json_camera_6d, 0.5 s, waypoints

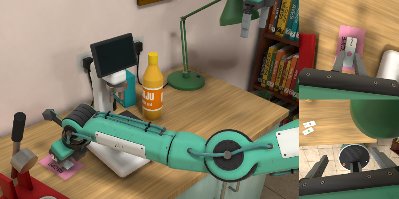R 324 -222 1004, 0 85 52, 66 -39 64, 110. L -248 178 946, -38 59 72, 61 -42 67, 24. Camera 681, 1 -85 -52
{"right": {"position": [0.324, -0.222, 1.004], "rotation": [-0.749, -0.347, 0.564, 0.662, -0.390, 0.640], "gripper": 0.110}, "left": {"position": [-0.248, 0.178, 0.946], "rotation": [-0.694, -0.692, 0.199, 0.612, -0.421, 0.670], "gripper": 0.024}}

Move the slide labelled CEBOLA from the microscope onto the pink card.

{"right": {"position": [0.325, -0.222, 1.003], "rotation": [-0.749, -0.348, 0.563, 0.662, -0.389, 0.640], "gripper": 0.110}, "left": {"position": [-0.250, 0.190, 0.960], "rotation": [-0.709, -0.681, 0.184, 0.589, -0.428, 0.685], "gripper": 0.015}}
